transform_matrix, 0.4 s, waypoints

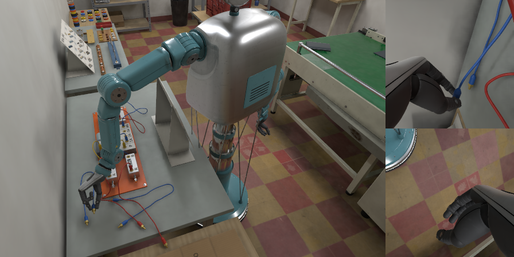R -22 -415 603, -68 -22 -70, 73 -11 -67, 25, tips 15 27 124, 21 67 125, 4 67 126. L -23 748 874, -57 26 -78, -33 -94 -7, 2, tips 14 -33 125, 17 -57 126, 7 -45 64. Base. Camera -698 800 1795, 57 -48 -67, -63 -78 2
right matrix: -0.072 0.731 -0.678 -0.022 0.969 -0.110 -0.221 -0.415 -0.236 -0.673 -0.701 0.603; gripper: 0.025; thumb: 0.015 0.027 0.124; index: 0.021 0.067 0.125; middle: 0.004 0.067 0.126
left matrix: 0.753 -0.332 -0.568 -0.023 -0.218 -0.940 0.262 0.748 -0.621 -0.073 -0.780 0.874; gripper: 0.002; thumb: 0.014 -0.033 0.125; index: 0.017 -0.057 0.126; middle: 0.007 -0.045 0.064
base: 0.000 0.000 0.000

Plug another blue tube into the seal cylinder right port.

right matrix: -0.082 0.729 -0.679 -0.022 0.968 -0.103 -0.228 -0.415 -0.236 -0.676 -0.698 0.603; middle: 0.004 0.067 0.125
left matrix: 0.750 -0.347 -0.562 -0.025 -0.230 -0.935 0.270 0.748 -0.620 -0.074 -0.781 0.871; gripper: 0.000; thumb: 0.016 -0.044 0.122; index: 0.018 -0.047 0.123; middle: 0.007 -0.044 0.065
